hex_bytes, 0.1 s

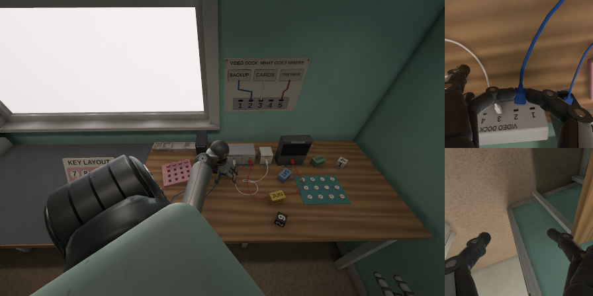R 461 655 11, 32 93 16, 16 -22 96, 85, tips 0 -52 145, 23 102 129, 0 50 147, -23 102 129. L -7 716 550, 2 97 24, -97 -4 24, 13, tips 0 18 129, 23 -77 146, 0 -12 131, -23 -77 146. Base. Head 50 44. Camera 1554, 0 70 72, 100 0 0

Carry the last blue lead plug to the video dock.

8008008008008008005368008008008008008008008008008008008007647CD8648467FF77DFF3800800800800800800800800800800800800800800800800800
